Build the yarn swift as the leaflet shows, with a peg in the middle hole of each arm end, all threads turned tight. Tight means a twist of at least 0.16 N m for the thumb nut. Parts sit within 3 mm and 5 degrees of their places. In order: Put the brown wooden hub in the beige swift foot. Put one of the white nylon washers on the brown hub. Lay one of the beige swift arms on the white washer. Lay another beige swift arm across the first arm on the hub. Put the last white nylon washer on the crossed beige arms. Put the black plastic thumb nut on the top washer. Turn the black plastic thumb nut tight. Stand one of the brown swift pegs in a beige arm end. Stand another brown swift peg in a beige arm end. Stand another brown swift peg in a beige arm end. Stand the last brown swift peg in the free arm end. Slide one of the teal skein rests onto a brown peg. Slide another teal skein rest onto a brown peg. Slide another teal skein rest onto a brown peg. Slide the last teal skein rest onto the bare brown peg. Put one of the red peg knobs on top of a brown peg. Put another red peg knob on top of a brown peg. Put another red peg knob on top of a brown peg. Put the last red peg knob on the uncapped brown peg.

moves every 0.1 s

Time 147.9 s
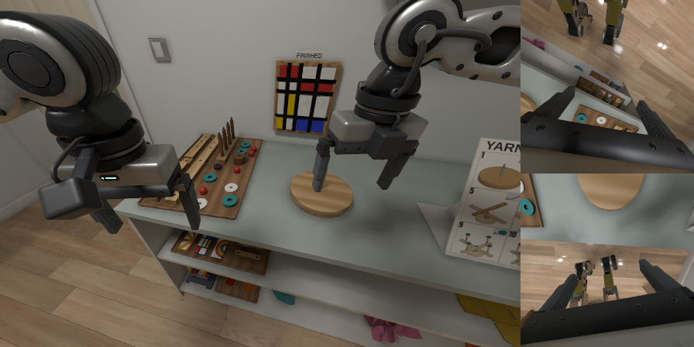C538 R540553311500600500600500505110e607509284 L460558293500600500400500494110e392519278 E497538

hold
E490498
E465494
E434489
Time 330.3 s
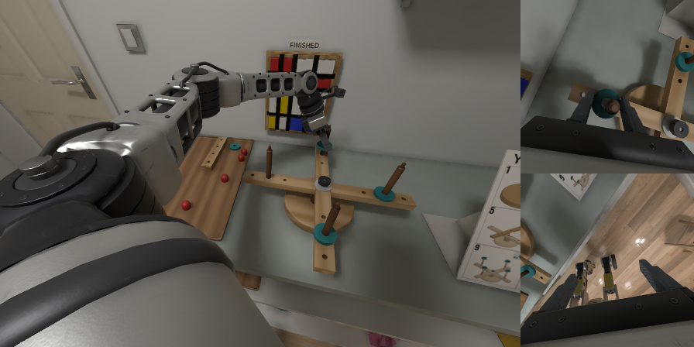C541 R591551248500600500565500424110e609508179 L558584383549587495490500401045e469529348 E549541

L500516500
L500511500
L500509500
L500508500
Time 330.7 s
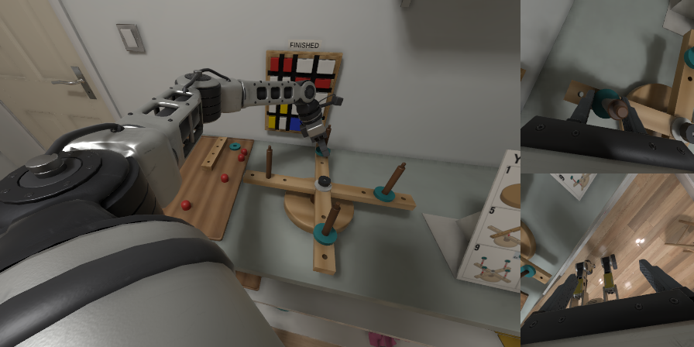C541 R591551248500600500565500424110e609508179 L558589383549587495490500401045e469532348 E549541

L500507500
hold
hold
L500500500
hold
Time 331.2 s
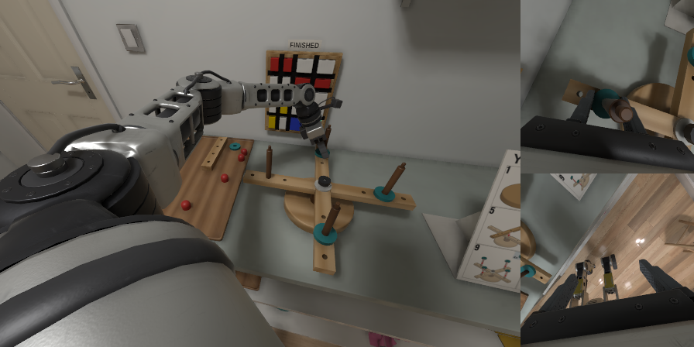C541 R591551248500600500565500424110e609508179 L558591383549587495490500401045e470533348 E549541

L500500500500500500518
hold
hold
hold
L500499500
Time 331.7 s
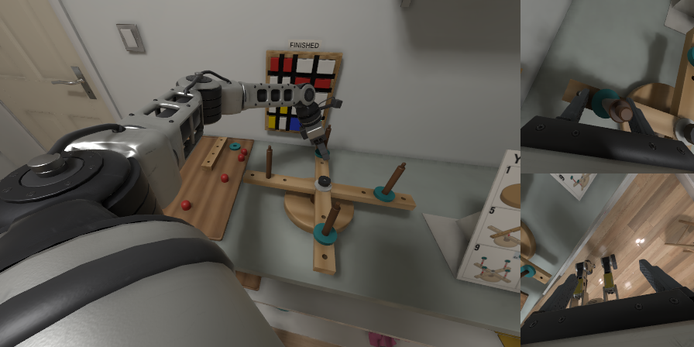C541 R591551248500600500565500424110e609508179 L558590383549587495490500401063e470533348 E549541

L500493500
L498486500
L491480501500499500500
L481478502500497500500
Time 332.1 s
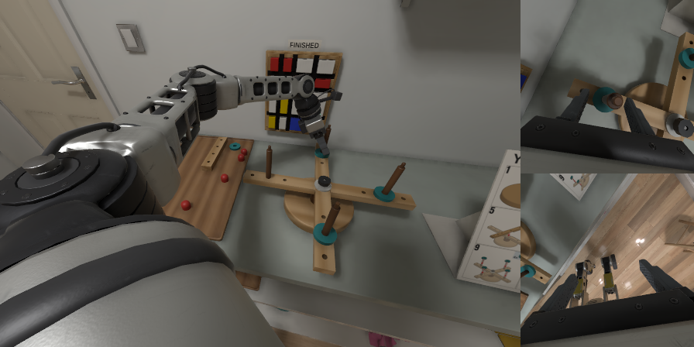C541 R590551248500600500565500424110e609508179 L556585383549587495491500400063e467531348 E549541

L467484505500493500500
L456493507500489500500
L449501508500487500500
L446507508499486500500e452499487
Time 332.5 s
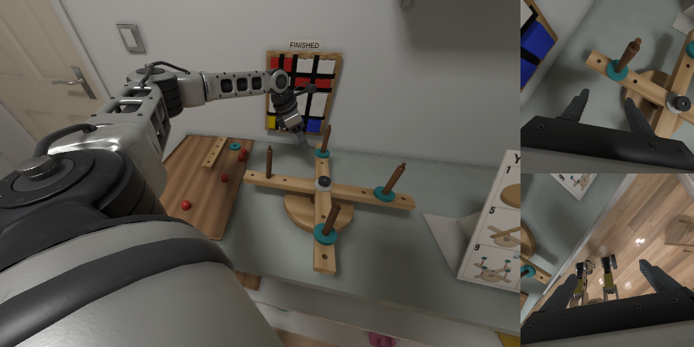C541 R591551248500600500565500424110e609508179 L535581386550587505508500400063e449529346 E549541

L446511511499485500500e456500486
L447512515500485500494
L448513519500485500500
L450512523500484500500
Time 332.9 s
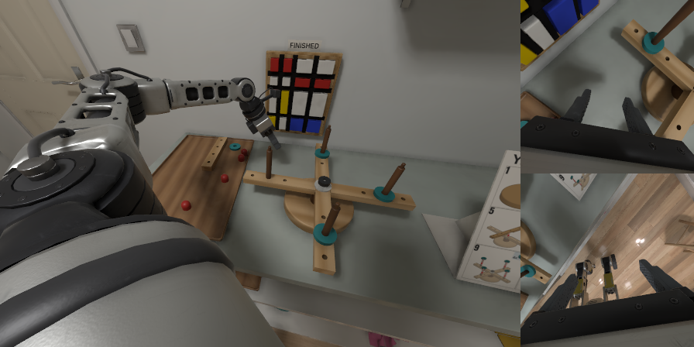C541 R591551248500600500565500424110e609508179 L512587394548586516531500405057e432530340 E549541

L453512528500484501500
L455511533500485500500
L458511536500485500500
L460512539500485500500
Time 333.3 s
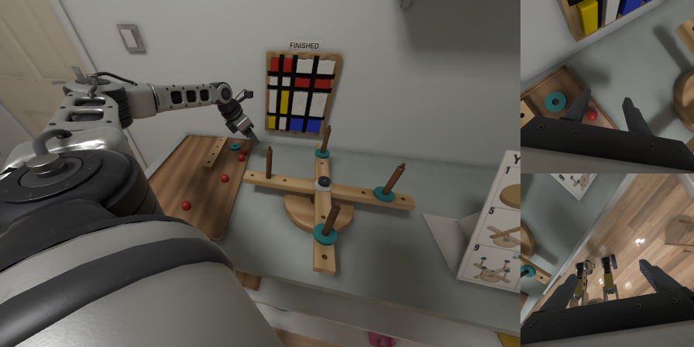C541 R591551248500600500565500424110e609508179 L492592409543586526553500415057e427531337 E549541

L462514541500485500500
L464516540500485500500
L468520536500488501500
L474524530501492501500
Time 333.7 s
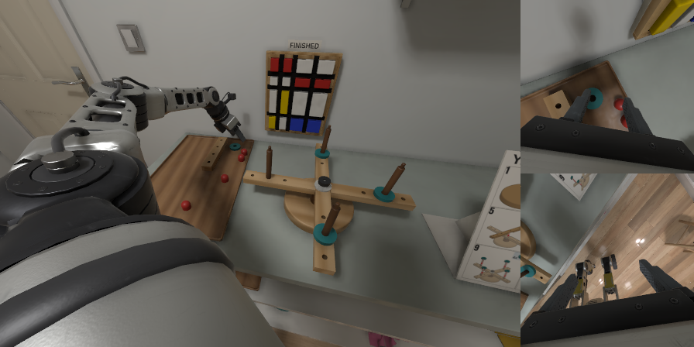C541 R591551248500600500565500424110e609508179 L477600425537587534569499427057e433533340 E549541

L484522519e520507510
L493517508
L498508503
hold
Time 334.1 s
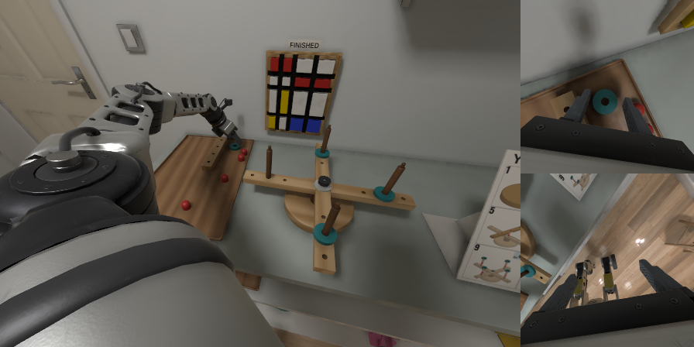C541 R590551248500600500565500424110e609508179 L474606429536587535570500428057e439536343 E549541

hold
hold
L501505500
L501511501
L501514501
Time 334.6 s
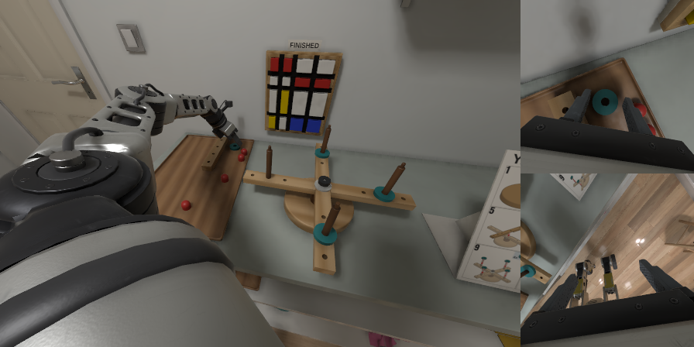C541 R591551248500600500565500424110e609508179 L474608429536587535570500428057e440537343 E549541

L500514500
L500510499
L500505500
hold
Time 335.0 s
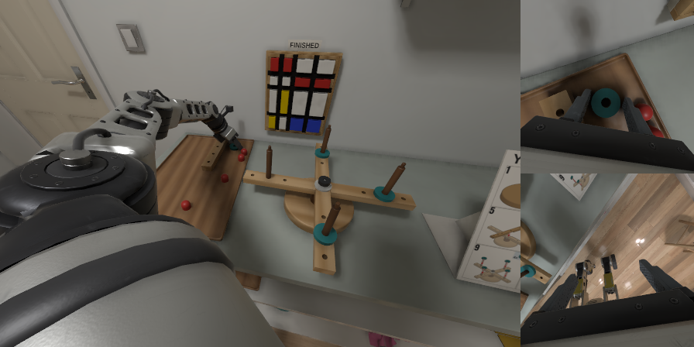C541 R591551248500600500565500424110e609508179 L474612429536587535570500428057e442539343 E549541

hold
L500500500500499500460
L500500500500499500460
L500500500500500500490
